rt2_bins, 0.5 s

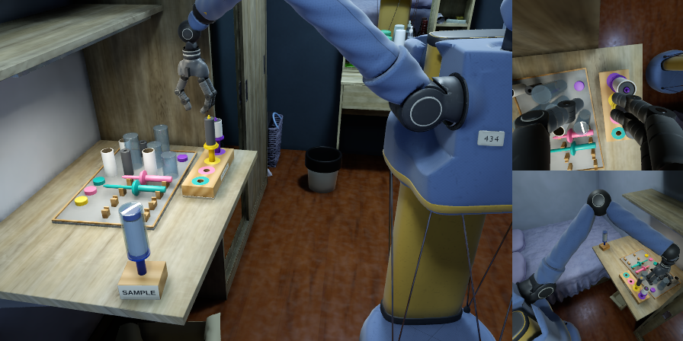R -302 -899 1093, -1 1 -100, 38 93 0, 46, tips 0 -35 176, 15 33 178, -15 34 178. Base. Camera 1242 -714 1658, -88 1 -48, 3 100 -2

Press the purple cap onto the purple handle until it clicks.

0 124 102 115 128 128 55 177 128 128 128 128 128 128 128 128 128 128 128 128
